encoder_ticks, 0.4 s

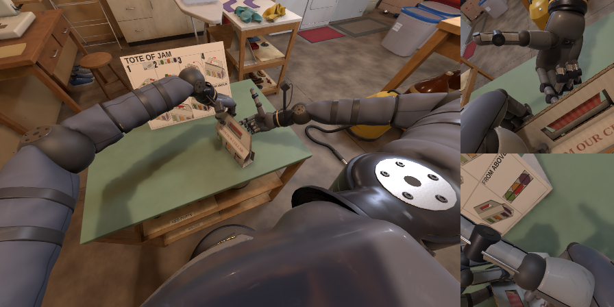R joints 78 87 -108 117 132 -13 55, 466 -259 114, 19 96 -19, 71 -27 -65, 9, tips 123 19 42, 21 45 123, 6 40 64, -10 37 59, -21 38 55. L joints 84 -6 -90 66 90 -53 -9, 509 -220 117, -1 3 -100, -17 98 3, 4, tips 16 -38 120, 20 -56 123, 4 -58 122, -12 -69 120, -28 -64 109. Torso joints 603. Base. Head -28 57. Camera 113 -33 561, 48 -25 -84, -46 -89 0
2938,3039,817,3376,3546,1896,2677,9,123,19,42,21,45,123,6,40,64,-10,37,59,-21,38,55,3001,1979,1023,2803,3067,1445,1941,4,16,-38,120,20,-56,123,4,-58,122,-12,-69,120,-28,-64,109,603,0,0,2048,1735,2697

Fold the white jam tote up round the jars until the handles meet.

2943,3036,812,3384,3512,1904,2712,9,123,18,42,21,45,123,6,40,65,-10,37,59,-20,38,55,3000,1981,1023,2806,3065,1446,1943,0,18,-63,109,19,-28,112,5,-44,119,-12,-64,121,-28,-51,109,603,0,0,2048,1735,2697
